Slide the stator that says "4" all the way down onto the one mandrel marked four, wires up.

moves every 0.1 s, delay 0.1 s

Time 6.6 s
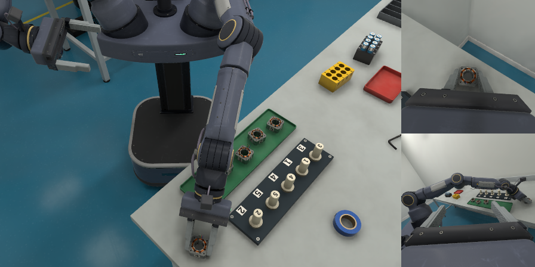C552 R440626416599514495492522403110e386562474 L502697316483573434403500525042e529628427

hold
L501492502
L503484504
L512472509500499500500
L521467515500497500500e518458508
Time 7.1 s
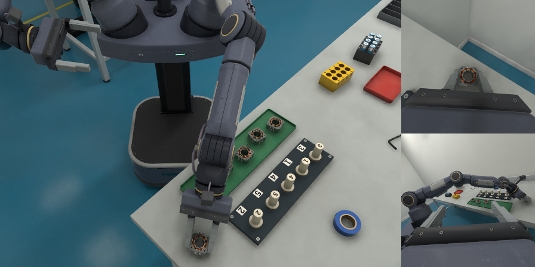C552 R440626416599514495492522403110e386562474 L503693317483573434403500525042e531625428

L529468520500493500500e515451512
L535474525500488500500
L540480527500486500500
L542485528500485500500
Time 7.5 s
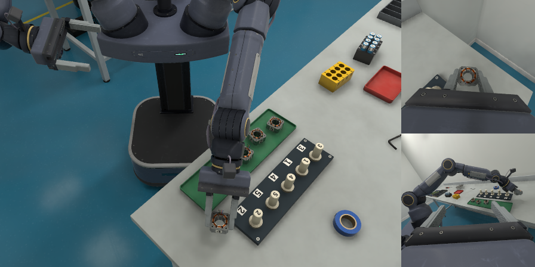C552 R440626416599514495492522403110e386562474 L516680326492573432401500512042e537604433

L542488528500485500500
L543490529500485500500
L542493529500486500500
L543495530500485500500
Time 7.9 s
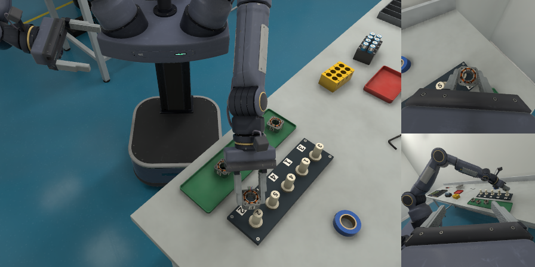C552 R440626416599514495492522403110e386562474 L535676338507573432401499489042e536587440

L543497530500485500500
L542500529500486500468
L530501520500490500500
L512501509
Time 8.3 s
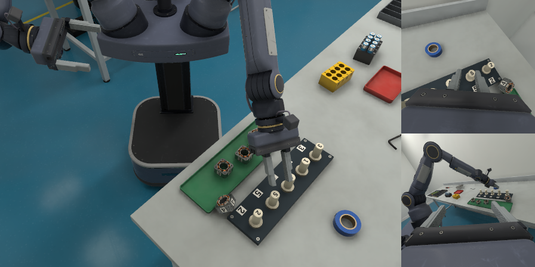C552 R440626416599514495492522403110e386562474 L554675351521573434405498468032e530579445

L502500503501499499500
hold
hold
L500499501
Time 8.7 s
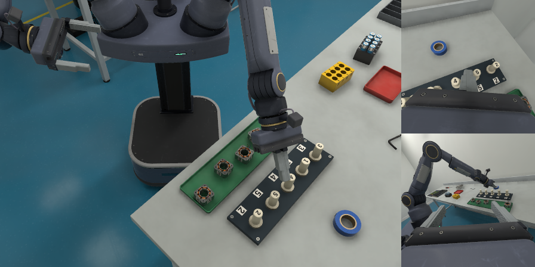C552 R440626416599514495492522403110e386562474 L555675351522573435406499467000e529579445

L498499501500499500520
L492500502500498500500
L480500503500497500531
L467501505500494500500
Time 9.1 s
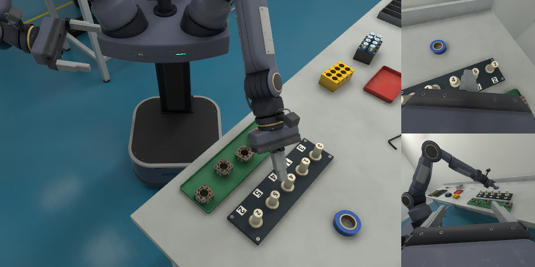C552 R440626416599514495492522403110e386562474 L552676352523573436406499465000e527579445

L457501507500492500539
L452501508501492500500e450504504
L452501508501492500521e458505506
L451503509500491500500e459508507
